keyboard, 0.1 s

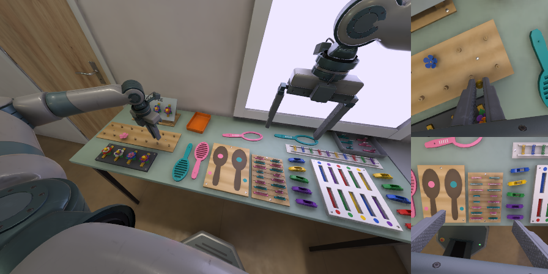R 268 296 305, 0 100 0, 93 0 -36, 128. L -250 516 476, 5 100 8, 88 0 -47, 14. Base. Camera 592, 0 74 67, 100 0 0

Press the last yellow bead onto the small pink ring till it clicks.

L> a20 f2 s11 x14
